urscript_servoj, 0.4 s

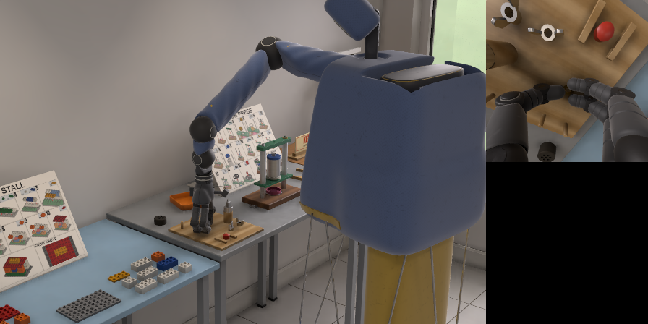R joints 97 -4 -117 103 -62 1 74, 564 214 753, -1 0 -100, -54 84 0, 4, tips 0 -15 159, 15 10 160, -15 14 160. Torso joints 652. Base. Camera -1339 1729 1815, 71 -63 -32, -66 -75 0
servoj([1.6987, -0.0780, -2.0341, 1.8049, -1.0855, 0.0216, 1.2869])
rq_move(248)
set_thumb([0.000, -0.015, 0.159])
set_index([0.015, 0.010, 0.160])
set_middle([-0.015, 0.014, 0.160])
set_torso([0.652])
set_base([0.000, 0.000, 0.0000])

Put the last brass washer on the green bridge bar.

servoj([1.7429, -0.0426, -1.9968, 1.8463, -1.1127, 0.0549, 1.2933])
rq_move(254)
set_thumb([0.000, -0.012, 0.157])
set_index([0.015, 0.009, 0.159])
set_middle([-0.015, 0.011, 0.159])
set_base([0.000, 0.000, -0.0002])
